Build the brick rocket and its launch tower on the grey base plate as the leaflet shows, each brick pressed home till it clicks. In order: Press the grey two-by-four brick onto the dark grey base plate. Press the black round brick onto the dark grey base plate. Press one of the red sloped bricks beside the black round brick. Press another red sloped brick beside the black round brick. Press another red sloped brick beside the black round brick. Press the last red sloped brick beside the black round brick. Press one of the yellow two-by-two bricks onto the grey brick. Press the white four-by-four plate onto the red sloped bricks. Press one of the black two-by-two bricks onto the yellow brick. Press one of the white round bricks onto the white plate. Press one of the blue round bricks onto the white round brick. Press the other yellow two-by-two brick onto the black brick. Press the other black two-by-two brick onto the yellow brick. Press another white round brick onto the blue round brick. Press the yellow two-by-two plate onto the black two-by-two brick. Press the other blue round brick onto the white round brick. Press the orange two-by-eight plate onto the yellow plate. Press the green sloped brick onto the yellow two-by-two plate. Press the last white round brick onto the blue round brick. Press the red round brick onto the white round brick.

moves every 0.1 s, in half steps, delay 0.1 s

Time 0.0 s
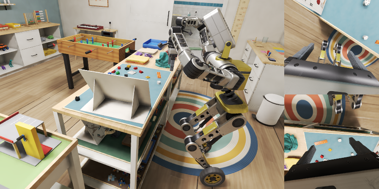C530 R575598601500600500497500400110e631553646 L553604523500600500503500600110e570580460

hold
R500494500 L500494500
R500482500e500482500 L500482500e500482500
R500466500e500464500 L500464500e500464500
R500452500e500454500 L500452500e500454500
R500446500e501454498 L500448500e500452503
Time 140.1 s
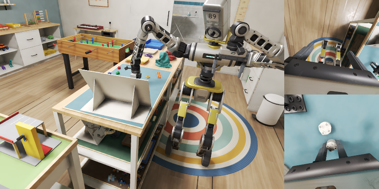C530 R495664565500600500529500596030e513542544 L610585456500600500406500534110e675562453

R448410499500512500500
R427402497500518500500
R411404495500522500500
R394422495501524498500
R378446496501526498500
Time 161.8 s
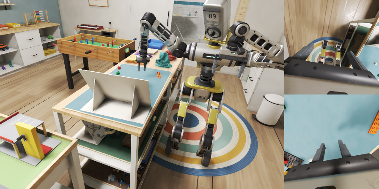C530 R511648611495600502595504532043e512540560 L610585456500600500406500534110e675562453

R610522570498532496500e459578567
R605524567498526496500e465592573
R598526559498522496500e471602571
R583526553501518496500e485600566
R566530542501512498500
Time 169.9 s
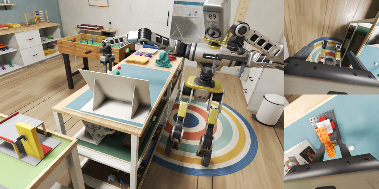C530 R444633564500600500557500582044e508559536 L610585456500600500406500534110e675562453

R512512594500578500500
R511516586500580500500
R511518578500580500500
R511518576500578500500
R509520574502578501500
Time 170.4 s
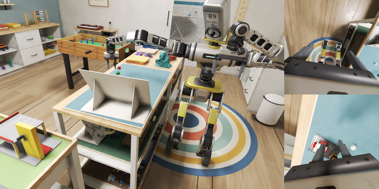C530 R447636586500600500595500533044e503563546 L610585456500600500406500534110e675562453

R510520573502578501500
R510522573500580500500
R509524574500580500500
R509528577500578500500
R511532578500578500500
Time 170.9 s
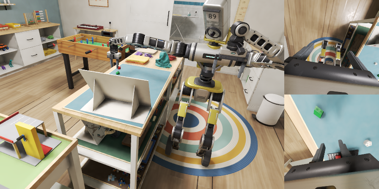C530 R450642608500600500589500454044e499570558 L610585456500600500406500534110e675562453

R512538584500578500500
R510542583502572501500
R510546570502558501500
R507544553500542500500
R504538531500524500500
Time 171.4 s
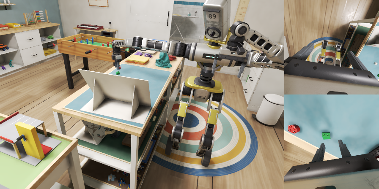C530 R453652629500600500542500409044e499580576 L610585456500600500406500534110e675562453

R500528513
R499514502
hold
hold
hold
hold
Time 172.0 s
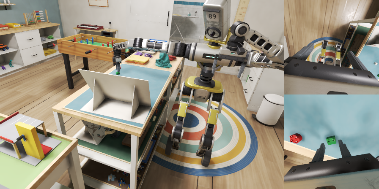C530 R453658633500600500532500405044e500583582 L610585456500600500406500534110e675562453

R500512500
R499524502
R499530502
R500530500
R500522500
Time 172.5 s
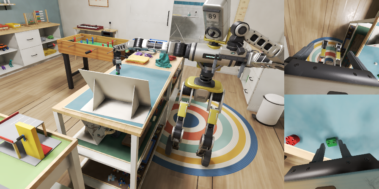C530 R453663633500600500533500405044e501584584 L610585456500600500406500534110e675562453

R500514500500500500460
R500506500499500502460
R502502501500500500470
hold
R500498500500500500500
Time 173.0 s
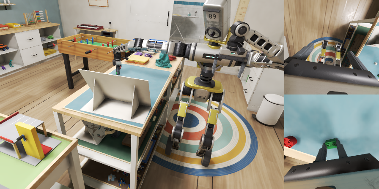C530 R453666633500600500533500405031e501585586 L610585456500600500406500534110e675562453

R500484497500498500500
R500466487500492500500
R499450454500472500500
R501444423500450500500
R501448406500434500500
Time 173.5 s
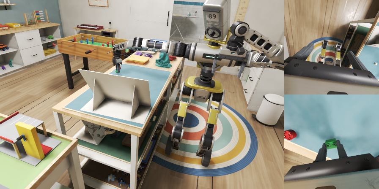C530 R453658627500600500546500411031e500582579 L610585456500600500406500534110e675562453

R503456407500426500500e501442416
R501464413501422498500e507450428
R500466417501420498500
R500468420500420497500
R501470423498422499500
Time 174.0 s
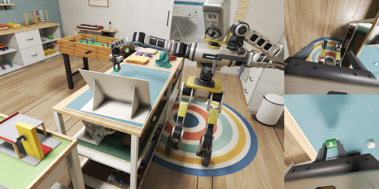C530 R453647603500600501592501461031e500568556 L610585456500600500406500534110e675562453

R502472424500422500500
R501472426500422500500
R501470423500422500500
R499470422498422499500
R500470417501422498500
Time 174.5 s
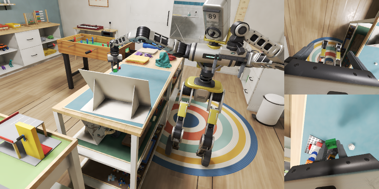C530 R454639583499600500595501532031e506558542 L610585456500600500406500534110e675562453

R501468413501422498500
R500468407500426500500e534464465
R502470408498434499500
R501484418498448499500
R501498433500464500500
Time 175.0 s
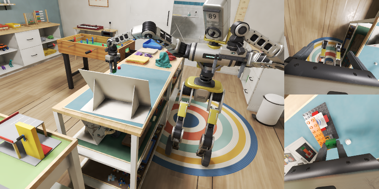C530 R454631559500600500555500584031e514549532 L610585456500600500406500534110e675562453

R500514460500482500500
R499520484
R500516497
hold
R500500500500500500500
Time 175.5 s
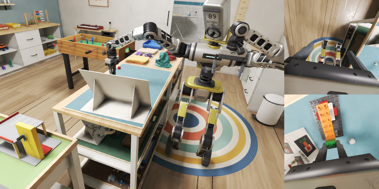C530 R454634552500600500544500590031e516550529 L610585456500600500406500534110e675562453

hold
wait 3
R502504501500498500500
R502508501
R500510500
R500512500
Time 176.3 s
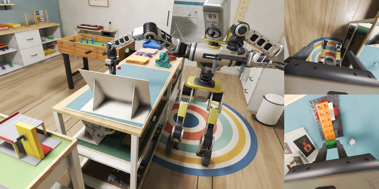C530 R454635552500600500543500590031e516550529 L610585456500600500406500534110e675562453

R500516500
R499520502
R500520500500500500500
hold
R500508500
R499502502
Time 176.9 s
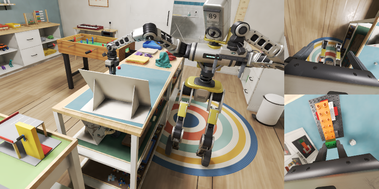C530 R454637552500600500543500590031e515551529 L611585456500600500406500534110e675562453

R499500502
hold
R500500500
hold
R500500500500500500514
R500500500500500500513
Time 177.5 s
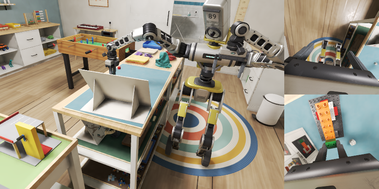C530 R454637552500600500543500590031e515551529 L610585456500600500406500534110e675562453

hold
hold
R500496500
R500484500
R502468501
R511458506
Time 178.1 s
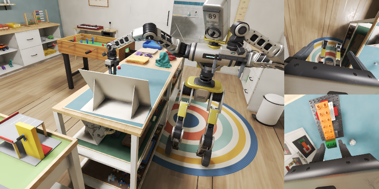C530 R454635552500600500543500590044e515550529 L610585456500600500406500534110e675562453

R526456515
R551468529
R573486540
R577506543
R571526539e520472510
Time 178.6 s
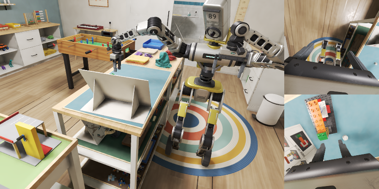C530 R464627558500600500543500590044e522541528 L610585456500600500406500534110e675562453

R559560532e500490517
R550588527501502498500e478508523
R539596522e465520526
R530588517e461526528
R522574511500500500500e465526526
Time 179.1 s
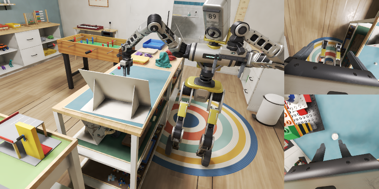C530 R479643566500600500544500590044e521540533 L610585456500600500406500534110e675562453

R512560507
R506542505
R502526501
R500512500
R500504500
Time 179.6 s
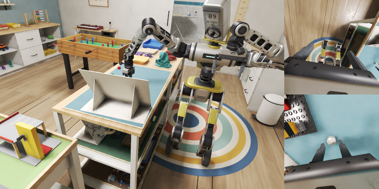C530 R482658568500600500544500590044e514545538 L610585456500600500406500534110e675562453

hold
hold
hold
R500512500
R501524498
R500530500
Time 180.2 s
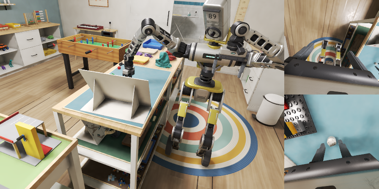C530 R482660568500600500544500590044e513546539 L610585456500600500406500534110e675562453

R500528500
R500522500
R500514500500500500460
R500506500500500500460
R500502500500500500470
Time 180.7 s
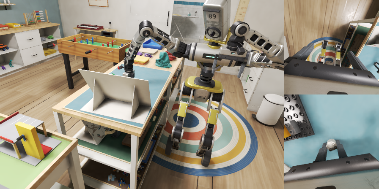C530 R482666568500600500544500590030e510549541 L610585456500600500406500534110e675562453

hold
R500498500
R498482499
R494460498500502500500
R481430498500504500500
R468408496500508500500
R454392495500512500500
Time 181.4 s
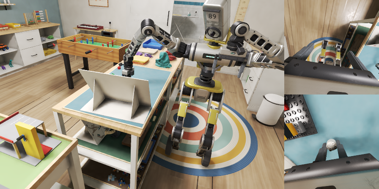C530 R481657568500600500545500589031e514546538 L610585456500600500406500534110e675562453

R445386493500514500500
R430394493500514500500
R416412492500516500500
R399448491501516498500
R387478490500514500500
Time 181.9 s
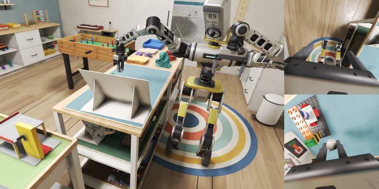C530 R467632566499600500555500584031e519543531 L610585456500600500406500534110e675562453

R386500489500512500500
R393508489499510502500
R413520492499508502500
R439530494499506502500
R467532497
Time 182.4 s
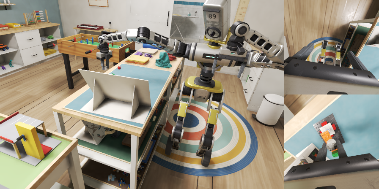C530 R437628563501600501564499577031e505560542 L610585456500600500406500534110e675562453

R486528499
R496516499
hold
hold
hold
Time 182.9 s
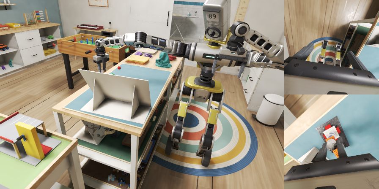C530 R433634562500600500565500576031e502567546 L610585456500600500406500534110e675562453

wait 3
R500506500
R500512500
R500514500
R499512502
R500516503
R500520503
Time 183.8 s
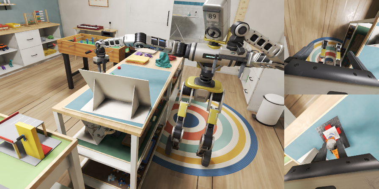C530 R432636562500600500565500576031e501568546 L610585456500600500406500534110e675562453

R499520502
hold
R500510503
R500502503
hold
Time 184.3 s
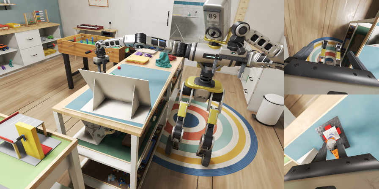C530 R432637562500600500565500576031e501569546 L611585456500600500406500534110e675562453

R500502500
hold
hold
R500502500500500500515
R500502500500500500513
hold
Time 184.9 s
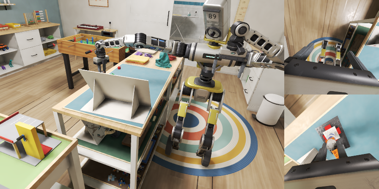C530 R432637562500600500565500576032e501568546 L610585456500600500406500534110e675562453

hold
R500496500
R500480500
R501464506
R505460524502500501500
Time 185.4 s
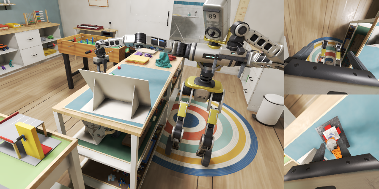C530 R432636562500600500565500576044e502568546 L610585456500600500406500534110e675562453

R511468548503500502500
R516484582505500504500
R521500611504502505500e503474535
R525512626505502506500
R525518629508502509500
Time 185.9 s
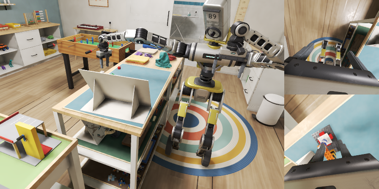C530 R435629576498600503565499576044e503561550 L610585456500600500406500534110e675562453

R524522628510502510500
R526524628510502510500
R524528628510502510500
R524530628510502510500
R523532625510502510500
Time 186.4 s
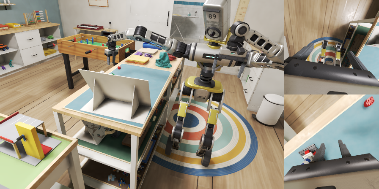C530 R442635613489599510567500574044e502561563 L610585456500600500406500534110e675562453

R524534624512502511500
R524538624510502510500
R523540622508502509500
R520542613508502509500
R516542598507502508500
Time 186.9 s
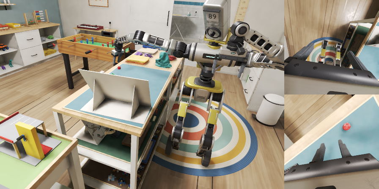C530 R449645647481596519568500573044e501572581 L610585456500600500406500534110e675562453

R513542575504502505500
R511542556502500504500
R506534532
R502526514
R499514504
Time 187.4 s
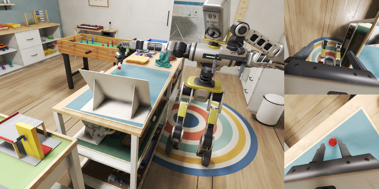C530 R453656665477595522569500573044e505589594 L610585456500600500406500534110e675562453

hold
hold
hold
hold
R498512499
R498522499502500501500
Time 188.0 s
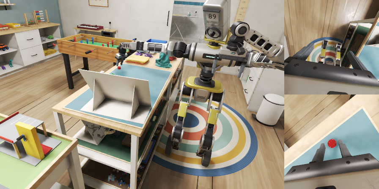C530 R452658665477595522569500572044e506591595 L610585456500600500406500534110e675562453

R500530500
R500528500
R500522500
R500514500500500500460
R500508500500500500460
